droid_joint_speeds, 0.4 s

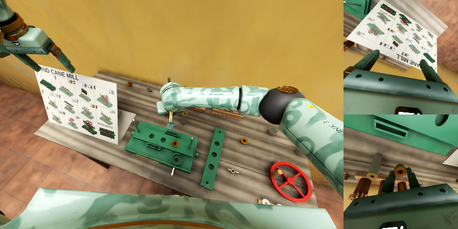R joints 75 7 -98 83 75 -84 95, 492 36 97, 33 8 -94, -24 97 0, 32. L joints 122 69 -112 96 128 -103 58, 483 426 340, 15 1 -99, -1 100 1, 110. Torso joints 376. Base. Camera 125 5 621, 57 4 -82, 6 -100 0

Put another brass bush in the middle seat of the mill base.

[0.01, -0.06, -0.20, 0.68, -0.01, -0.43, 0.89, 0.99, -0.01, 0.00, 0.00, 0.00, -0.01, 0.01, 0.00, 0.00, 0.002, 0.000, 0.000, 0.000]
